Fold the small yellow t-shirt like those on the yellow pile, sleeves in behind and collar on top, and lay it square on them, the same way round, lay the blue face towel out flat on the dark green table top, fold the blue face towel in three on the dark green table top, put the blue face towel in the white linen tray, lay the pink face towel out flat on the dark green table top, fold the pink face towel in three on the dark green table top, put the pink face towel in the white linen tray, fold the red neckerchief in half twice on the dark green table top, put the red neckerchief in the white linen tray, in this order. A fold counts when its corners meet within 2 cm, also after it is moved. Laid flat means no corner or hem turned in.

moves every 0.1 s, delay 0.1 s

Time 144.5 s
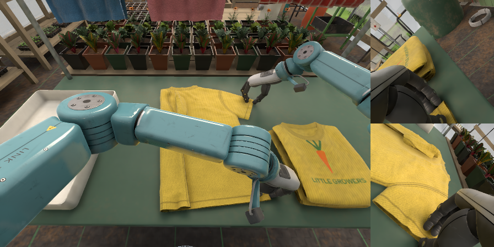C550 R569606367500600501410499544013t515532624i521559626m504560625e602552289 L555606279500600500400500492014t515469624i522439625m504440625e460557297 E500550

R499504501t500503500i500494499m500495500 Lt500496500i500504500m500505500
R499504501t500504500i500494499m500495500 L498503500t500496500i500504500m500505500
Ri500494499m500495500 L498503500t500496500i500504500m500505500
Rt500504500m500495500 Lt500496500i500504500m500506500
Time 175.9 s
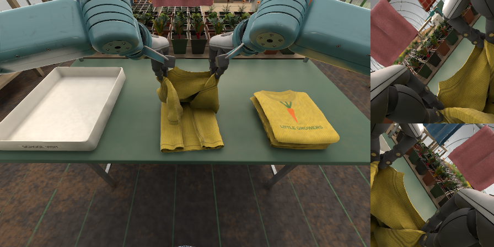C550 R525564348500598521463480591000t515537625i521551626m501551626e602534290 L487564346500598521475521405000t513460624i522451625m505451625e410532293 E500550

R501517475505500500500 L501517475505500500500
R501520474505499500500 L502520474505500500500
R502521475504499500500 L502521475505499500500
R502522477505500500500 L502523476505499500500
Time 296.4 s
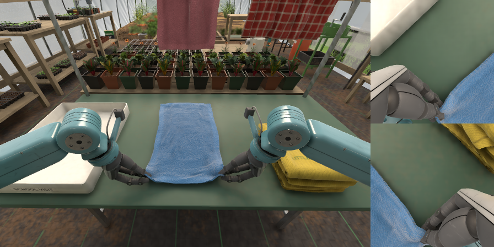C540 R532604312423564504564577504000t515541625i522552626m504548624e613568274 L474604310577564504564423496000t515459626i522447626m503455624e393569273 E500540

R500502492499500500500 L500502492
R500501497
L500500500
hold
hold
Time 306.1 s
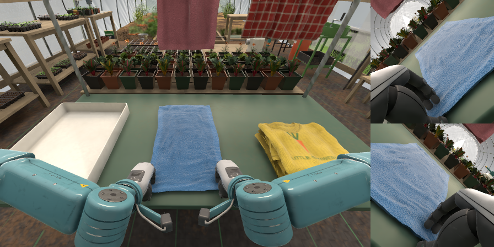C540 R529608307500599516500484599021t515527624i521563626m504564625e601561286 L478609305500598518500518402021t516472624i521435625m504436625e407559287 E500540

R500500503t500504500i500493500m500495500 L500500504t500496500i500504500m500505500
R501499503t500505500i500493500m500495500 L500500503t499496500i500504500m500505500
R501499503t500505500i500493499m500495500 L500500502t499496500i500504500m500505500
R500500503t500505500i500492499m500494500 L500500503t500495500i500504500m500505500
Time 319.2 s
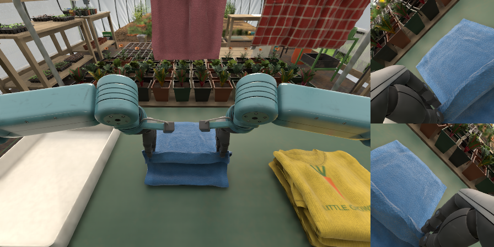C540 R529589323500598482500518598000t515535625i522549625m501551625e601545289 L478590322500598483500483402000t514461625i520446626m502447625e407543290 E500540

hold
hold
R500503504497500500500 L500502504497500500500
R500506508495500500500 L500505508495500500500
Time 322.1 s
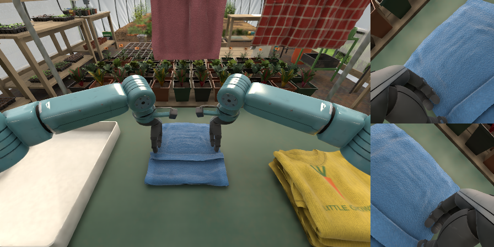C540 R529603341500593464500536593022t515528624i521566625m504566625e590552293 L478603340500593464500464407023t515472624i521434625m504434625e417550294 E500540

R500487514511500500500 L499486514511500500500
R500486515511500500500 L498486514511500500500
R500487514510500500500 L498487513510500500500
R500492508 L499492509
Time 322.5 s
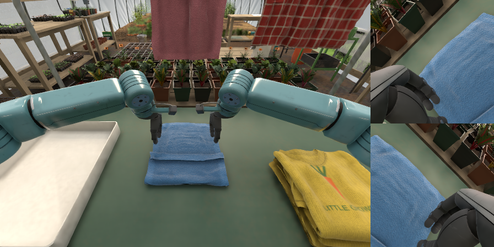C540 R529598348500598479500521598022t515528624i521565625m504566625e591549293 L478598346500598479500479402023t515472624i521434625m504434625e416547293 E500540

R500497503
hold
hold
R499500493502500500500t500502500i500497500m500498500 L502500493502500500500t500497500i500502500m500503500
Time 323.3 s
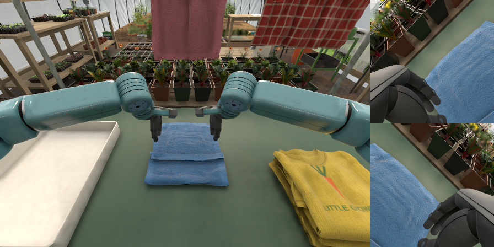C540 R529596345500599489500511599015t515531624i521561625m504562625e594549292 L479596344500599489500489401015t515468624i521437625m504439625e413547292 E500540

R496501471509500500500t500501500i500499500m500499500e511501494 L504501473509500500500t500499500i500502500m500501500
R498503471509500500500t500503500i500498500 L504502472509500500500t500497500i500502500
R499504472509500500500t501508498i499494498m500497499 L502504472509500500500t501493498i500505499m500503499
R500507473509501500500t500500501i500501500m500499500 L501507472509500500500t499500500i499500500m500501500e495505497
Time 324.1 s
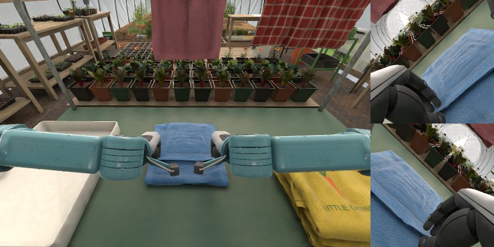C540 R527600324499599516500484599011t515534625i521560625m504560625e601555288 L481600323500599516500516401011t515466624i521440626m504440626e407552289 E500540

R500512498 L499512498
R500507500 L500507499
hold
hold
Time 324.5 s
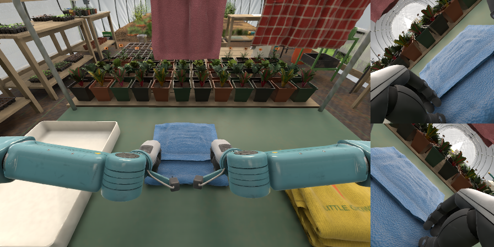C540 R527605322500598519500481598012t515533624i521560625m504560625e601558287 L481605321500598519500519402012t515467624i521440626m504440626e407556288 E500540

hold
R500501500 L500500501
R500502500 L500502501
R500503500 L500503501
R500503501 L500504500
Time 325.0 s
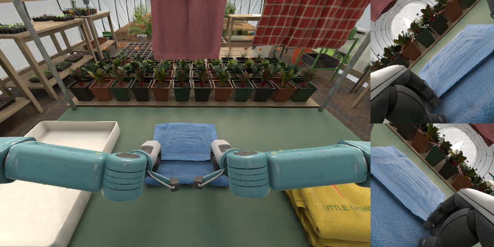C540 R527606322500598519500481598012t515533624i521560625m504560625e601558287 L481606322500598519500519402012t515467624i521440626m504440626e407556288 E500540

L500502500
R500500500
hold
R500500500
Lt501500500
R500501500 L500501501
hold
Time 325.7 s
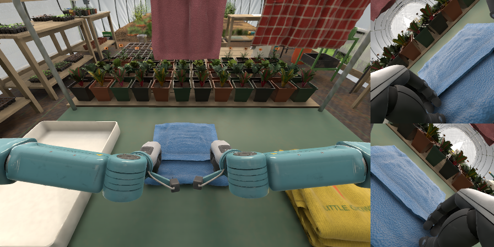C540 R527606322500598519500481598012t515533624i521560625m504560625e601559287 L481607322500598519500519402012t515467624i521440626m504440626e407556288 E500540

hold
hold
R500501502499500500500t500493500i500506500m500506500 L500500501498500500500t500505500i500495500m500495500
R500501504496500501500t500486500i500512500m500512500 L500501502495500500500t500513500i500489500m500489500
R500500504495500501500t500479499i500516500m500515500 L500501504494500500500t500520500i500484500m500486500
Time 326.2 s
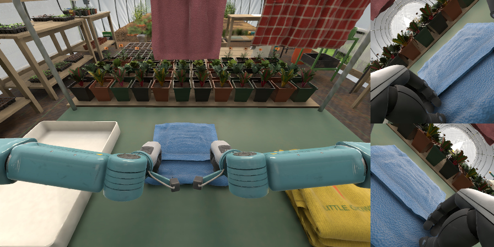C540 R527607323500598518500482598014t515532624i521561625m504561625e601559287 L481607322500598518500518402014t515467624i521439626m504439625e407556288 E500540

R501500504496500500500t500474498i500518500m500516500 L500500504495500499500t501526499i500482500m500484500
R500500504497500500500t501471497i500518500m500518500 L500500503t501530498i500482500m500483500
R500500503497500500500t501470496i500518500m500519500 L500501503498500500500t501531496i500482500m500481500
R500501503t501472495i500517500m500519500 L500501504498500500500t500530494i500483499m500481499
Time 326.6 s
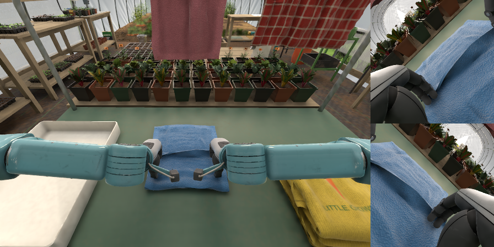C540 R527607324499599512500488599061t515506623i521583625m504581625e601558287 L481607323500599511500511401059t516493624i521418626m504420626e407555288 E500540

R500501504499500500500t500477495i500513500m500515500 L500501504498500500500t501525493i500488500m500484500
R500500504499500500500t500487496i500508500 L500500503
R500500504499500500500t500496499 L501500503499500500500t500505498i500496500
R500500503499500500500t499510504 L500500504t499489505
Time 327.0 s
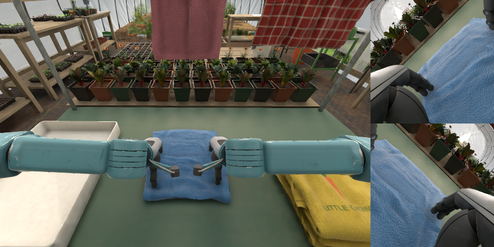C540 R527607326499600509500491600096t516477619i521602625m504601625e601558287 L481607325500600508500508400096t517525617i521400626m504399626e407555289 E500540

R500500503499500500500t499515506 L500501504499500500500t498484507
R500500504499500500500t499514505 L500501503t499485506
R500501504499500500500t500509503 L500501503499500500500t499490504
R500501504499500500500t500505502 L500501504t500493502
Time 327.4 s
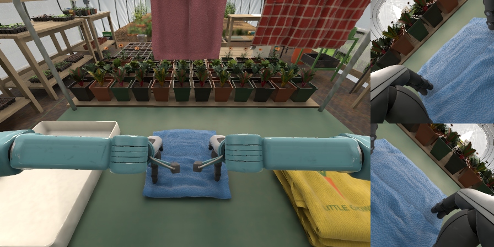C540 R527607327500600507500493600096t515488623i521602625m504602625e600557287 L481607326500600507500507400096t515513623i521398626m504398626e408555289 E500540

R500501503t500504501 L500501504
R500501503t500504501 L500501504500500500500t500495502
R500501504499500500500 L500501504499500500500
R500501504 L500501504
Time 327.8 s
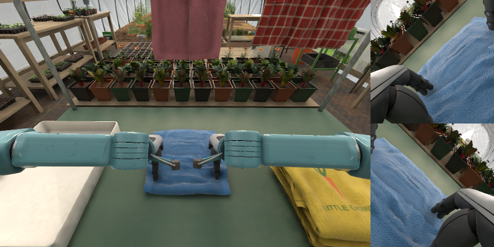C540 R527607328500600506500494600096t515491624i521602625m504602625e600557288 L481607328500600506500506400096t515509624i521398626m504398626e408555289 E500540

R500501504 L500501503
R500501504 L500500503
R500501504500500500500 L500500504500500500500
R500501504t500501500 L500501504
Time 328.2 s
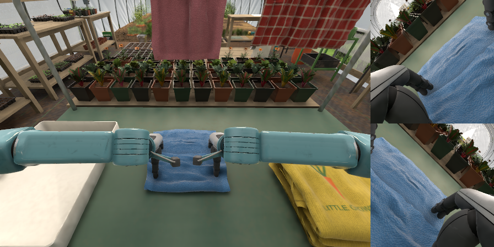C540 R527607330500600505500495600094t515493624i521602625m504602625e600557288 L481607329500600505500505400095t515507624i521398626m504398626e408555289 E500540

R500501503500500500500 L500501504
R500500503 L500501504t500499501
R500501504500500500500 L500501504
R500501504t501501501 L500501503500500500500
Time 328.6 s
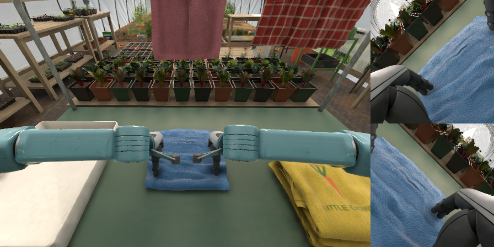C540 R527607331500600505500495600095t515492624i521602625m504602625e599557288 L481608330500600504500504400095t515508624i521398626m504398626e408555289 E500540

R500501504 L500501503
R500500504500500500500 L500500504500500500500t501498501
R500501504 L500501504
L500501503
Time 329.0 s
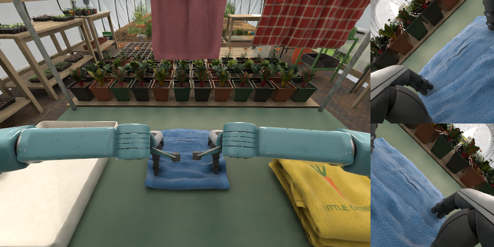C540 R527608333500600504500496600096t515491624i521602625m504602625e599557288 L481608332500600504500504400095t515508624i521398626m504398626e409555289 E500540

hold
L500501501500500500500
hold
L500501500
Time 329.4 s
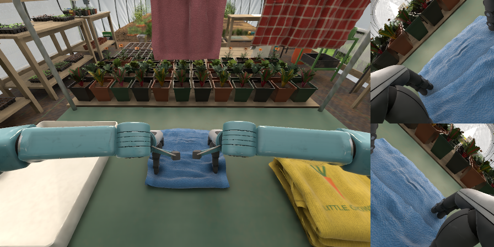C540 R527608333500600504500496600096t515491624i521602625m504602625e599557288 L481608333500600504500504400095t515508624i521398626m504398626e409555290 E500540

hold
hold
R500498501 L500498500
R500496501 L500496500t500499501
R500494500t500502500 L500494501
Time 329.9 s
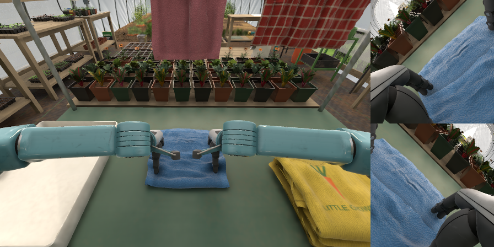C540 R527607333500600504500496600095t516492624i521602625m504602625e599557288 L481607332500600503500503400095t515508624i521398626m504398626e409554289 E500540

R500494500 L500494501t499500500
R500494500t499499500 L500493500t500501500
R500495500 L500494500
R500496500 L500496500
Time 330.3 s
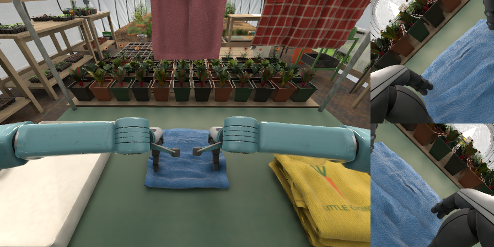C540 R527605333500600504500496600094t515493624i521602625m504602625e599556289 L481604332500600504500504400095t515508624i521398626m504398626e409553290 E500540

Rt500499500
hold
hold
R500498502499500500500t500505500i500496500m500494500 L500498502499500500500t500494500i500503500m500504499
R500495505498500500500t500511500i500491500m500489500 L499495505t500489501i500509500m500510500
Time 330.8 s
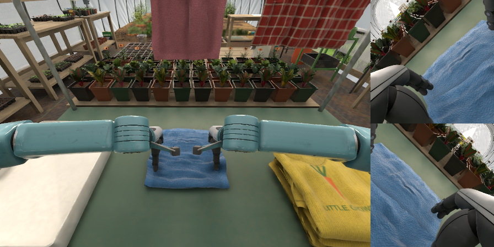C540 R527604333500600504500496600095t515492624i521602625m504602625e599555289 L481604332500600504500504400096t515509624i521398626m504398626e409553290 E500540

R500492509498500500500t500511500i500489500m500488500 L499492509498500500500t500488500i500511500m500511500
R501492511498500500500t500510500i500490500m500488500 L498492512497500500500t500490499i500510499m500512500
R501494513497500500500t500511500i500490500m500488500 L498493514t500491500i500510500m500512500
R501495514497500500500t500512500i500490500m500488500 L498494514498500500500t500489500i500511500m500512500
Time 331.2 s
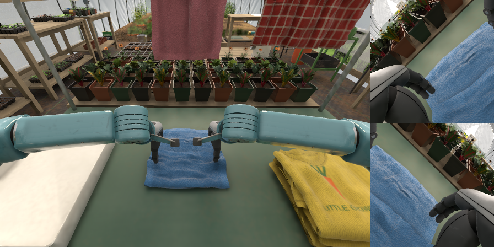C540 R527601337500600501500499600071t515504625i521590626m504589625e598554289 L480601336500600501500501400071t515496625i521410626m504410625e409551290 E500540

R500495514t500511500i500490500m500488500 L498496514t500488500i500512500m500512500
R501497514t500510500i500489500m500488500 L498498515t500490500i500511500m500512500
R501498515500500500500t500509500i500488500m500488500 L498499515t500491500i500512500m500512500
R501499515t500509500i500487500m500489500 L498498515t500491500i500513500m500512500e503496502
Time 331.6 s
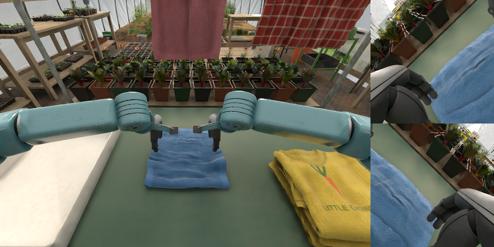C540 R528599343500600499500501600044t515517625i521577626m504574625e596552291 L479599342500600499500499400044t515483625i521424626m504425626e410550291 E500540

R501499515t500510500i500493500m500495500e495495503 L498498515t500490500i500506500m500506500e504495502
R501499515t500504500i500494500m500497500 L498499515t500497500m500501500
R501499515501500500500t500505500 L498500515t500493498i500507498m500504499
R501500514t500502499i500496499m500498499 L498500515501500500500t500498500i500503500m500502500
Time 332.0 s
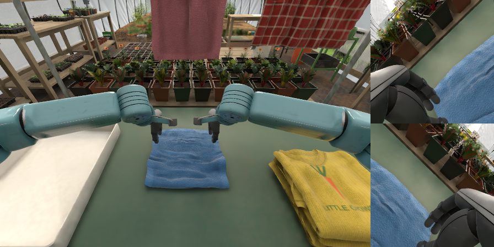C540 R528599349500600498500502600023t515527625i521566626m504565625e594551292 L479599348500600499500499400024t515473625i521434626m504435626e412549292 E500540

R501500514t501507498i500494498m500497499 L499499515t500496499i500503499m500502499
R501499515501500500500t500502500i500500499m500499500 L499499515t501489497i500505498m500503498
R501500515i500502500 L498500515t499500500i500499500m501500500
R501501514i500503501 L498501515t500496499i500502500m500502500
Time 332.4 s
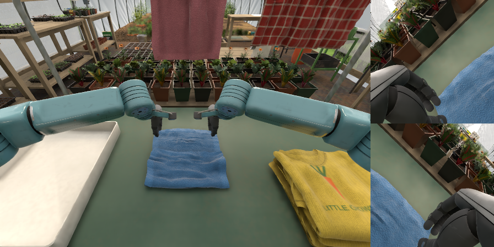C540 R528599356500600499500501600014t516532624i521560624m504562625e592551293 L478598355500600499500499400015t516468623i521439624m504438624e414549293 E500540

R500503513m500501500 L499503514t500494498i500505499m500503499
R501505513 L499505513t500503501i500498501m500499501
R500507511 L499507512501500500500
R500508509 L500508510
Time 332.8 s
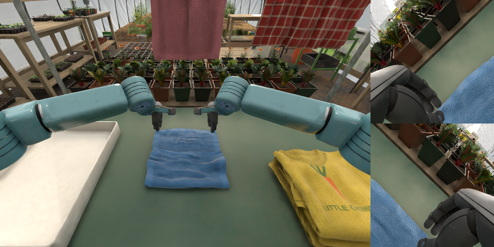C540 R529600362500600499500501600018t515530625i521564625m504563625e589552294 L477600361500600499500499400007t516463622i521442624m504440624e417550294 E500540

R500508506 L500508506
R500506503 L499506504
R500503501
hold
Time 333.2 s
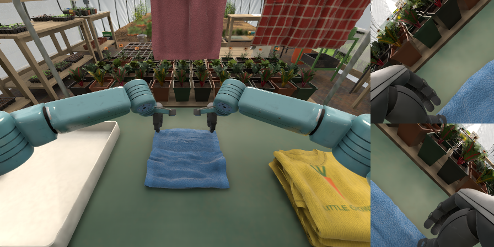C540 R529603364500600499500501600018t515530625i521564625m504564625e587553294 L477603364500600500500500400017t515469624i521437625m504437626e419551294 E500540

hold
R500503499 L501503500
R500506498 L502506500
R501507497 L502507500
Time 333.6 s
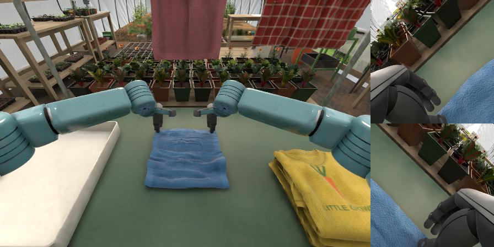C540 R529604364500600500500500600018t515530625i521564625m504564625e587554294 L477604364500600500500500400017t515469624i521437625m504437626e419552294 E500540

R501506497 L502507500
R500507497 L502507499
R500507498 L501507499e501500500
L501504500
